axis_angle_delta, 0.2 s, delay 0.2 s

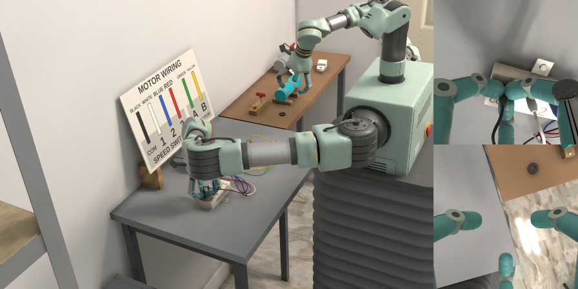R 465 -338 190, 33 -10 -94, -70 -69 -17, 60, tips 0 -37 139, 33 19 140, -33 19 139. L 532 200 37, 0 0 -100, 74 -68 0, 4, tips 0 7 133, 10 -5 133, -10 -5 133. Base. Camera -302 1339 1076, 48 -71 -52, -86 -51 -9

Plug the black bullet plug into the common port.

right position: 0.0 0.0 0.0; gripper: 5.9; thumb: 0.0 0.0 0.0; index: 0.0 0.0 0.0; middle: 0.0 0.0 0.0
left position: -0.1 0.0 0.3; rotation: -0.78 -0.59 0.21 0.1; gripper: 1.4; thumb: 0.0 -1.8 -1.6; index: -2.5 1.4 -2.5; middle: 2.6 1.4 -2.6
base: 0.0 0.0 0.0
